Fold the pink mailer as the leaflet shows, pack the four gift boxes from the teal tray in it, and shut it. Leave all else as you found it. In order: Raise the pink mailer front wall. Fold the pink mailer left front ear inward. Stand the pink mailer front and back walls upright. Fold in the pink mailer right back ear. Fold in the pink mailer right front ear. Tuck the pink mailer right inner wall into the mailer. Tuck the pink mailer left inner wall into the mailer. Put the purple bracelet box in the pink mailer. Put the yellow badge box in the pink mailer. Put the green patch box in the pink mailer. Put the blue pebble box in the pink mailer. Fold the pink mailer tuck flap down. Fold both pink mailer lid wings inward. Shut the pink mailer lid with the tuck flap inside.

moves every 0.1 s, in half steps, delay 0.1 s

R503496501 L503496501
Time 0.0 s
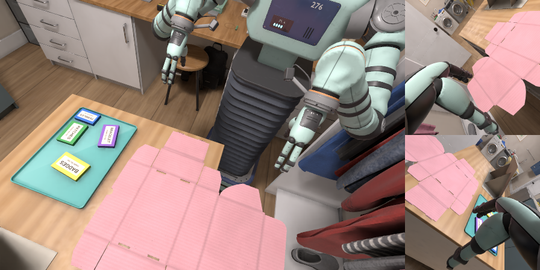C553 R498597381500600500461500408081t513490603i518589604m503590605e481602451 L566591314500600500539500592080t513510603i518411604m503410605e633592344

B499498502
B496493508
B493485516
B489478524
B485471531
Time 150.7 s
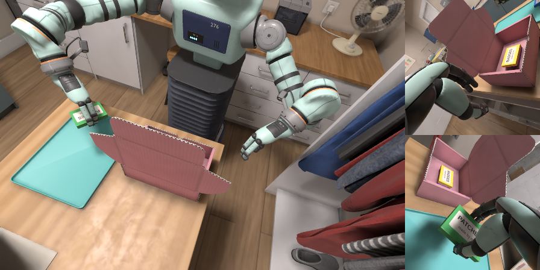C553 R445609342500600500560500420050t513507605i517570605m503571605e409587427 L553608322483598489582521553034t513484604i518438606m503438605e612622375

R557490487500536500500
R559490487500536500500
R559490487499536498500
R559492487499536498500
R559494487500536500500
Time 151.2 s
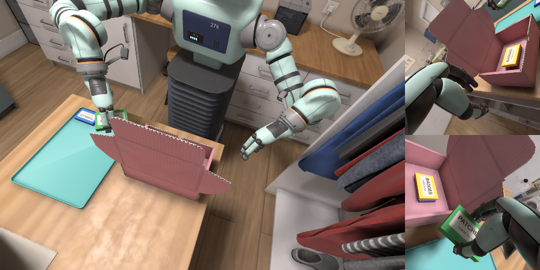C553 R461607338500600500529500404050t513507605i517570605m503571605e414582421 L553608322483598489582521553034t513484604i518438606m503438605e612622375

R558496486500536500500
R557498487498536501500
R558500486498536501500
R558502486499536498500
R557506487499536498500
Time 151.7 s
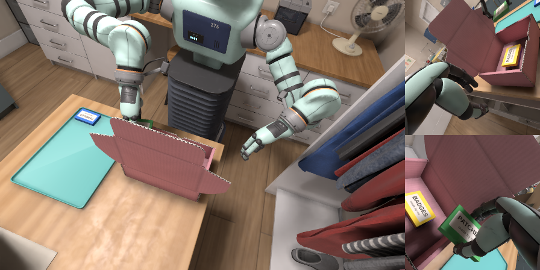C553 R478608333500600500494500400050t513507605i517570605m503571605e426576411 L553608322483598489582521553034t513484604i518438606m503438605e612622375

R556512485498534501500
R563522481498526501500
R566534479500518500500
R557556479
R541574484
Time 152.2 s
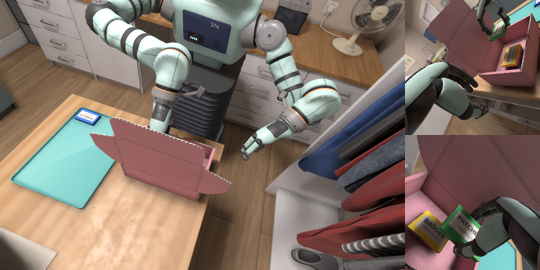C553 R495615327499600501469501405050t513507605i517570605m503571605e445574401 L553608322483598489582521553034t513484604i518438606m503438605e612622375

R523576492497500499500
R506570499
R500554500
R499538503t500513499i500493499m500495499
R500518504t500504500i500497500m500498500
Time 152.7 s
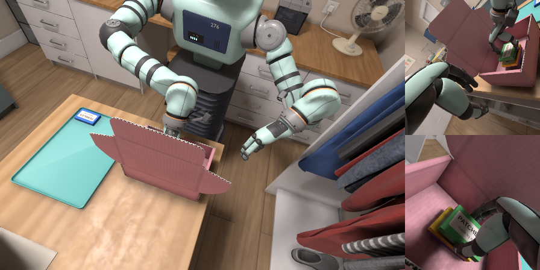C553 R500634325499600500469500405050t513507605i517570605m503571605e452585399 L553608322483598489582521553034t513484604i518438606m503438605e612622375

R499502503t500499500i500501500m500501500
Rt500499500i500501500m500501500
Rt500499500i500502500m500502500
Rt500498500i500502500m500503500
Rt500495500i500506500m500506500
Rt500494500i500507500m500506500
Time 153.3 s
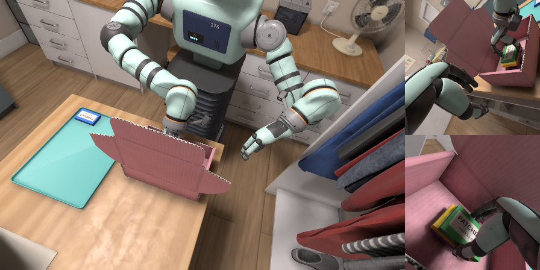C553 R500636325500600500469500405056t513505604i517573605m503573605e452587399 L553608322483598489582521553034t513484604i518438606m503438605e612622375

Ri500505500
hold
hold
hold
R489452509
R477410515
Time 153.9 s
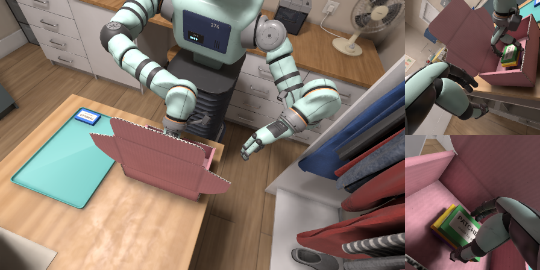C553 R500636325500600500469500405068t513499604i517579605m503579605e452587399 L553608322483598489582521553034t513484604i518438606m503438605e612622375

R460404527
R444416536
R428432543e429458533
R416446547t500501500e422464541
R412460551i500499500e421480547
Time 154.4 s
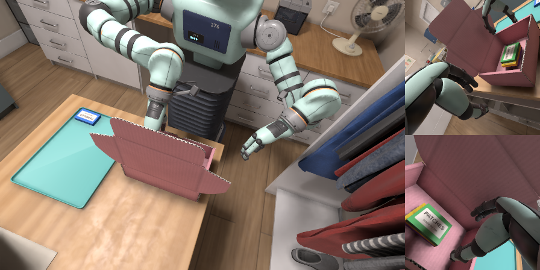C553 R487614332500600499469499405068t513499604i517579605m503579605e437575404 L553608322482598489582521553034t513484604i518438606m503438605e612622375

R408472553i501500500
R406480553t500505500i500497500m500498500
R405488555t500501500i500499500m501500500
R408498556t500505500i500497500m500498500
R407506554t500499500i500499500m500499500
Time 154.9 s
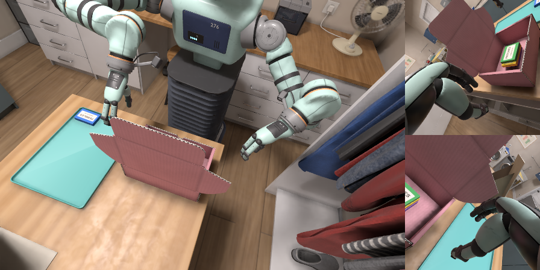C553 R462608345500600499469499405063t513502605i518578605m503578605e415571421 L553608322482598489582521553034t513484604i518438606m503438605e612623375

R406514553t500499500
R407522554i500501500
R412532551
R419544548
R433562540
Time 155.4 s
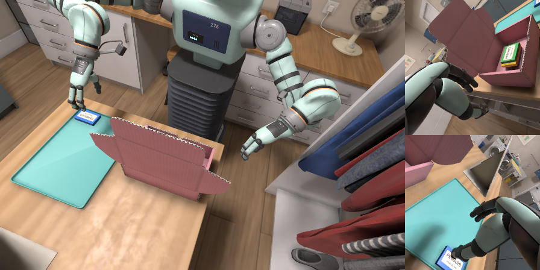C553 R437613359500600499469499405063t513501605i518577605m503578605e400575443 L553608322482598489582521553034t513484604i518438606m503438605e612623375

R449570531
R473546517
R492514507
hold
hold
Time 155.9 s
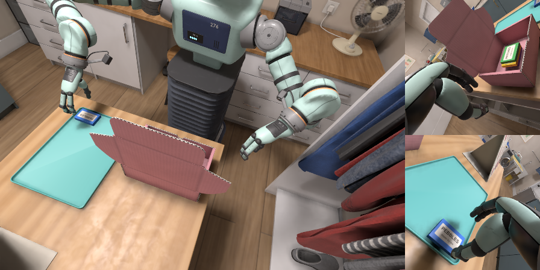C553 R425627366500600500469500405063t513501605i518577605m503577605e395580454 L552608322483598489582521553034t513484604i518438606m503438605e612622375

hold
hold
hold
R502496499
hold
hold
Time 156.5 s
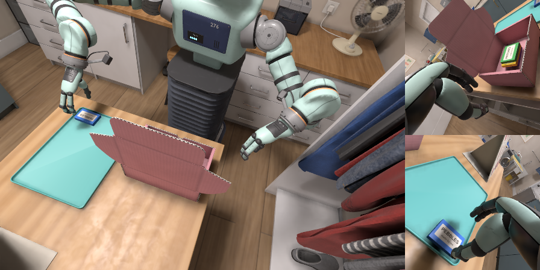C553 R425626365500600500469500405063t513501605i518577605m503577605e395580453 L552608322483598489582521553034t513484604i518438606m503438605e612622375

hold
R502518503
R503540505
R500544504
R499540503
R501532502
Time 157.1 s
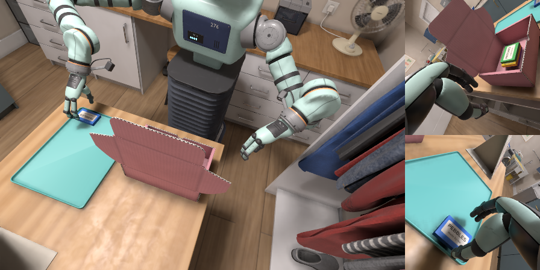C553 R425634366500600500469500405063t513501605i518577605m503577605e395583453 L552608322483598489582521553034t513484604i518438606m503438605e612622375

R500524500
R497512490
R493502479
R493506479
R496512484i500497500m500497500
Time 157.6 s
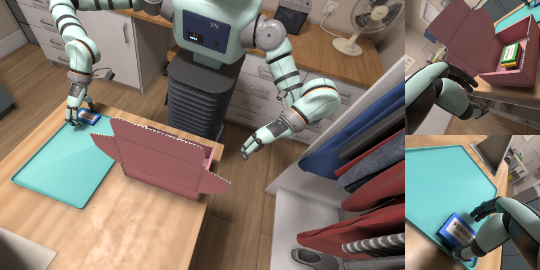C553 R425640363500600500469500405064t513501605i518577605m503577605e396587451 L552608322483598489582521553034t513484604i518438606m503438605e612622375

R499508494i500492500m500492500
R499500503i500488500m500488500
R501496506i500493500m500492500
R501496506t500507500i500499500m500501500
Rt500515500i500497500m500500499
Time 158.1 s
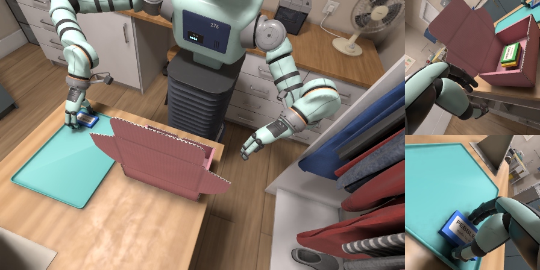C553 R424642361500600500469500405053t513501605i518567605m504567605e397589450 L552608322483598489582521553034t513484604i518438606m503438605e612622375

Rt501520499i500492499m500497499
Rt500501500i500495500m500494500
Rt500498500i499500500
Rt500506499i500497499m500500501
Rt501516498i500494499m500501500
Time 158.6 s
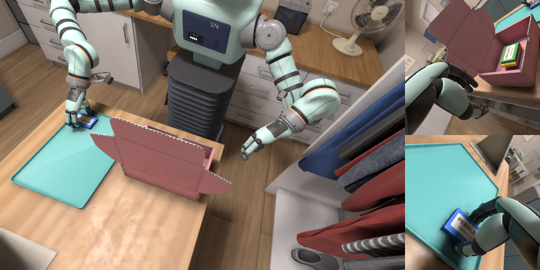C553 R424642361500600500469500405043t513509605i518565605m503565605e396589450 L552608322483598489582521553034t513484604i518438606m503438605e612622375

R501494502t501520496i500490498m500498499
R501480502t501517497i500489498m500496498
R501464502t501517497i499487498m500494498
R502450503m500494499
R502440503
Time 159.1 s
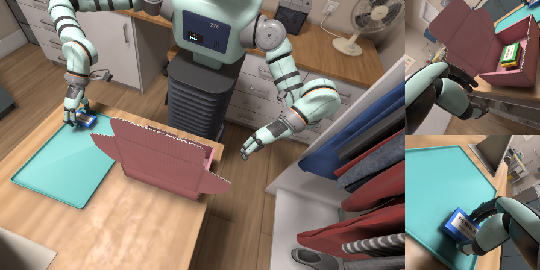C553 R424638361500600500469500405040t513513604i518566605m503567605e396587450 L552608322483598489582521553034t513484604i518438606m503438605e612622375

R501432502
R501434502
R501458502
R499484503
hold
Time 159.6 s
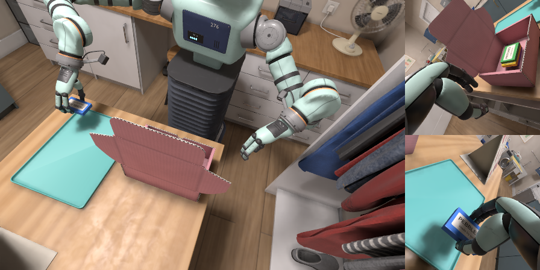C553 R424623362500600500469500405040t513513604i517565605m503566605e396580451 L553608322483598489582521553034t513484604i518438606m503438605e612622375

hold
R528464489
R556434478
R576438469
R588456465
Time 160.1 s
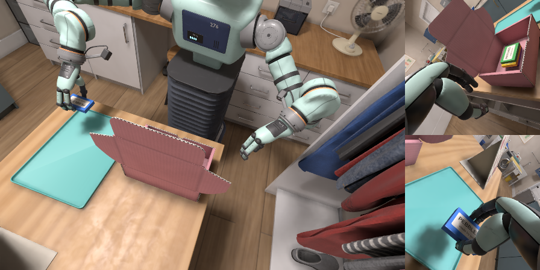C553 R430616359500600500469500405040t513513604i517565605m503566605e398577446 L552608322483598489582520553034t513484604i518438606m503438605e612622375

R593468462
R594474459
R594480459
R595484461
R595490461
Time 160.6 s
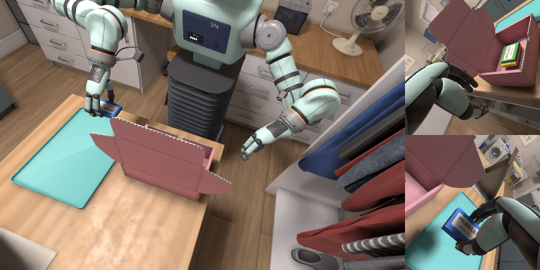C553 R455608348500600500469500405040t513513604i517565605m503566605e411573424 L553608322483598489582520553034t513484604i518438606m503438605e612622375

R596494458
R593500457
R593506457
R590516456
R584528458
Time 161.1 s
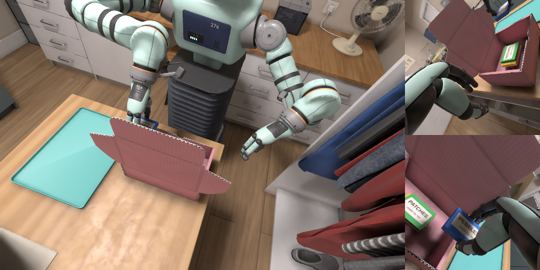C553 R482608335499600501469501405040t513513604i517565605m503566605e433571407 L553608322483598489582521553034t513484604i518438606m503438605e612622375

R568550462
R551568469
R529572482
R509568492
R499556498
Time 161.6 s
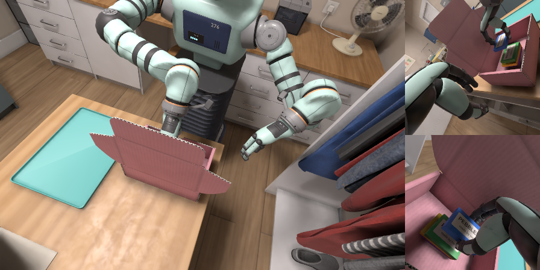C553 R500623325499600501469500405040t513513604i517565605m503566605e452580399 L553608322483598489582521553034t513484604i518438606m503438605e612622375

R497540502t501513498i500490499m500496499
R497520504t500504500i500497500m500499500
Rt500499500i500501500m500501500
Rt500499500i500501500m500501500
Rt500499500i500502500m500502500
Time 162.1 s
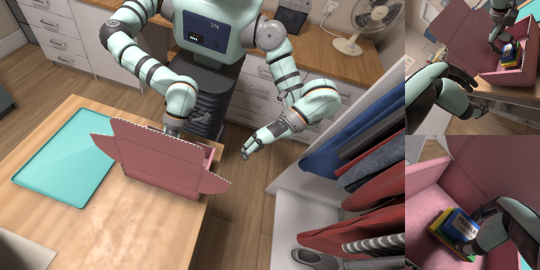C553 R500633325500600500469500405043t513511604i517567605m503567605e452586399 L553608322483598489582521553034t513484604i518438606m503438605e612622375

Rt500498500i500502500m500503500
Rt500494500i500506500m500506500
Rt500492500i500507500m500506500
Rt500494500
hold
hold
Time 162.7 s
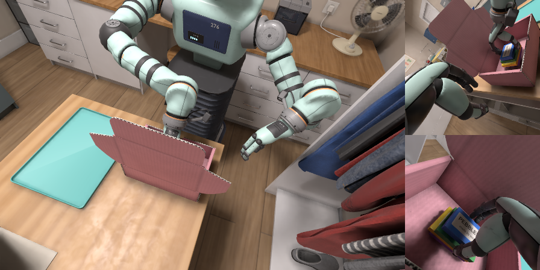C553 R500633325500600500469500405057t512504605i517574605m503574605e452586399 L553608322483598489582521553034t513484604i518438606m503438605e612622375

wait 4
R497496504
hold
hold
hold
R500456509t500503500i500499500m500499500 L485504506496516500500
R502414512t500507500i500496500m500498500e498450501 L471514509490532499500
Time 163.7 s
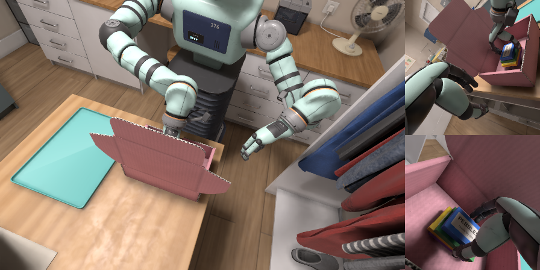C553 R500632325500600500469500405059t512503605i517575605m503575605e452586399 L552608322482598489583521551034t513484604i518438606m503438605e612622375

R500400512493500499500t500501500i501500500m500499500 L466516512487536498500
R500400512485500502500t500505500i500496500m500497500 L466516512488536500500
R499402510481500504500t500501500i500498500 L466516510490536499500
R498404505481500504500t500503500m500499500 L466516510490536499500e464512493
R496404505480498502500t500509500i500494500m500497500 L467516511490536499500e462512494
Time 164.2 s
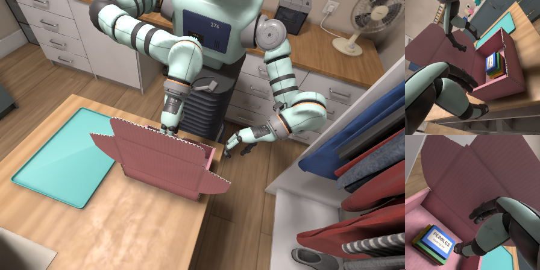C553 R500605327498599488469488406050t513509605i518571605m503571605e449571401 L543613324479597485596523517034t513484604i518438606m503438605e605626374

R494404501480498502500t500499500i500499500m500499500 L467514511487536498500
R491402496481500504500t500504500i500497500m500497500 L466514510487536498500
R487406489481500504500t500499500 L466516510490536499500
R481410478480500502500t500502500m500499500 L467516511490536499500
R475418468480500502500t500507499i500495500m500497500 L469520510490534499500
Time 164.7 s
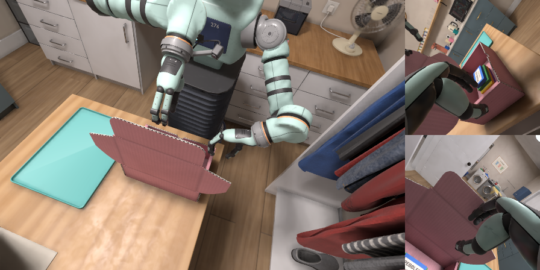C553 R497579324496595470471471409043t513513605i518567605m503569605e447560404 L534619326475595484596522481034t513484604i518438606m503438605e597628372

R466436452480498502500t500500499i500499500m500499500 L479544503493520499500e465524508
R463454445481498504500t500505499i500496499m500497499 L486568496e465542524
R473476465488500502500t500498500i500500499m500497500 L490576494500500500500e471542530
R491490491i500501500m500498500 L493572495e474536528
L496560497e479528523
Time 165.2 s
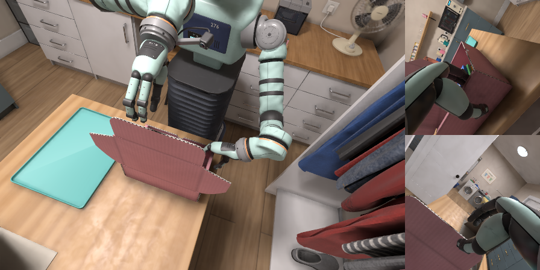C553 R490566312495591458472458414036t513516604i518563605m503565605e449557404 L529636325473595484592521468034t513484604i518438606m503438605e589635376

L496544500
L496522500
Ri500499500 L500518500
hold
hold
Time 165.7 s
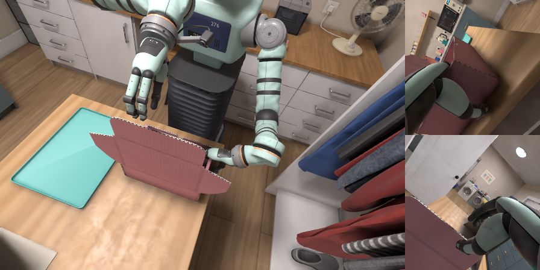C553 R490566313495590457472457414038t513514604i518565605m503565605e449557404 L528641325472595485592522468034t513484604i518438606m503438605e587639379

R499498498
hold
R501510497 L499518498
R499532494
R497548490502500499500t500504500i500495500m500495500
R496554489503500498500
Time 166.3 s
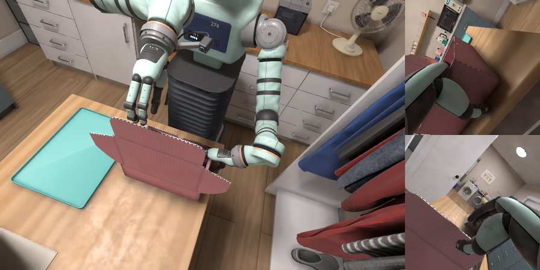C553 R490570312495590457472457414037t513514604i518564605m503565605e449560403 L528641325473595485592521468034t513484604i518438606m503438605e586638379

R496542493t500500501i500499500m500501500
R499516498t500505500i500498500m500499500
R500502500t500501500i500499500m500498500
Rt500504500i500497500m500498500e501492502
Rt501508499i500494499m500497500
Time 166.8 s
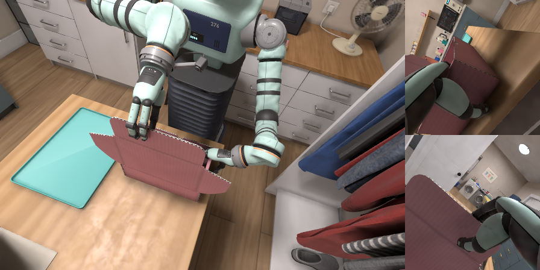C553 R489578311496591458471459413029t513519604i518560605m503561605e448564402 L528641325473595484592521468034t513484604i518438606m503438605e586639379

Rt500504500i500496500m500496500
Rt500504500i500496500m500495500
Rt499502500i500497500m500495500
Rt500503500i500496500m500495500
Rt500503500i500496500m500495500
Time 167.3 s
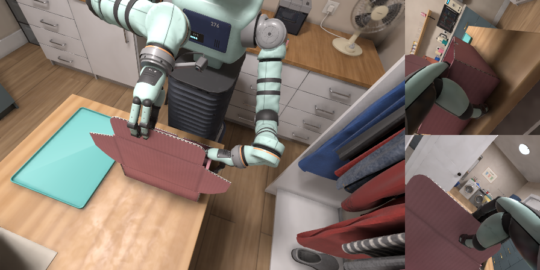C553 R489578311496591458471459413017t513525604i518554605m503555605e448563403 L528641325473595485592521468034t513484604i518438606m503438605e586638379

Rt500503500i500496500m500495500
Rt500504500i500495500m500495500
Rt500504500i500495500m500495500
Rt500504500i500495500m500495500
Rt500504500i500495500m500495500
